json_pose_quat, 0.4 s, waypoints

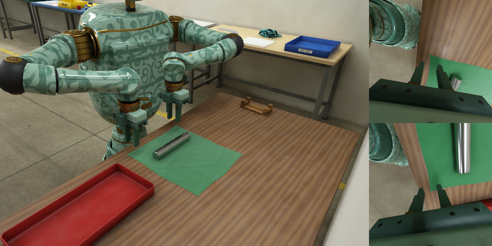R 373 -237 46, 1 -1 -100, 100 10 1, 32. L 348 -21 45, 0 0 -100, 100 9 0, 32. Base. Camera 1047 -684 571, -60 62 -50, 71 70 2
{"right": {"position": [0.373, -0.237, 0.046], "rotation": [0.004, 0.672, 0.740, 0.000], "gripper": 0.032}, "left": {"position": [0.348, -0.021, 0.045], "rotation": [0.002, 0.674, 0.739, 0.001], "gripper": 0.032}, "base": [0.000, 0.000, 0.000]}

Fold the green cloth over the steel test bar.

{"right": {"position": [0.371, -0.243, 0.017]}, "left": {"position": [0.351, -0.023, 0.013]}}
